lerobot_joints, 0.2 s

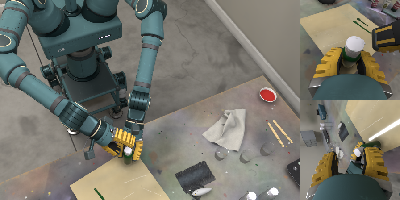R joints 25 67 58 64 -47 35 -133, 797 -80 134, 54 59 -60, -25 -56 -79, 55. L joints 0 68 21 66 -43 4 -3, 799 -66 47, 66 -51 -54, -61 -79 0, 31. Torso joints 95. Camera 1162 -246 1061, -45 29 -84, 45 89 8
{"right_j1.pos": 25.1, "right_j2.pos": 66.5, "right_j3.pos": 58.0, "right_j4.pos": 63.5, "right_j5.pos": -46.8, "right_j6.pos": 35.2, "right_j7.pos": -132.5, "right_grip.pos": 63, "left_j1.pos": -0.5, "left_j2.pos": 68.1, "left_j3.pos": 21.1, "left_j4.pos": 65.9, "left_j5.pos": -43.4, "left_j6.pos": 4.1, "left_j7.pos": -3.1, "left_grip.pos": 35, "t1.pos": 94.6}

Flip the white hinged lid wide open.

{"right_j1.pos": 23.7, "right_j2.pos": 67.9, "right_j3.pos": 57.2, "right_j4.pos": 62.4, "right_j5.pos": -47.3, "right_j6.pos": 34.3, "right_j7.pos": -132.3, "right_grip.pos": 62, "left_j1.pos": -0.5, "left_j2.pos": 68.1, "left_j3.pos": 21.1, "left_j4.pos": 65.9, "left_j5.pos": -43.3, "left_j6.pos": 4.1, "left_j7.pos": -3.1, "left_grip.pos": 4, "t1.pos": 94.5}
